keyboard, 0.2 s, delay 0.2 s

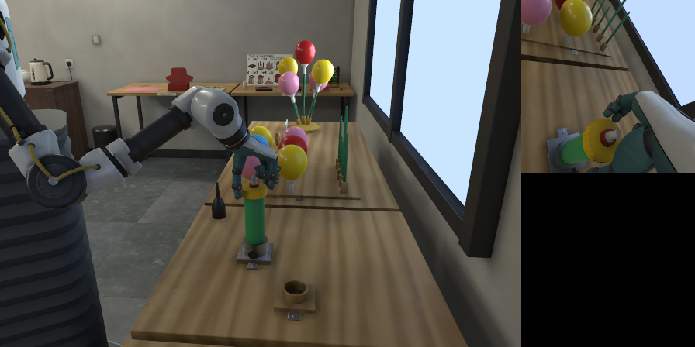R -21 347 848, 0 100 0, 76 0 65, 73, tips 15 2 124, 25 90 126, 6 91 126, -9 40 63, -22 39 57. Base. Camera 524, -1 35 94, 100 2 0

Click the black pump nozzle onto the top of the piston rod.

> r3 x4 little 1 0 1
